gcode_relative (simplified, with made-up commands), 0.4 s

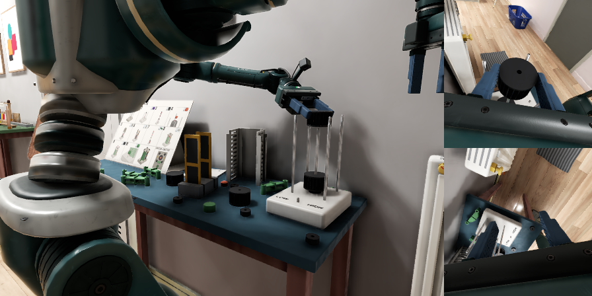R 467 -392 302, 0 0 -100, -69 -73 0, 67. L 469 -171 245, -36 -84 -40, -92 38 2, 58. Base. Camera -184 -521 285, 67 72 -18, 73 -68 0

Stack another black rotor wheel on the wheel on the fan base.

T2 G91 G1 X0.0 Y0.4 Z-9.4 A0.0 B0.0 C0.0 S53.0
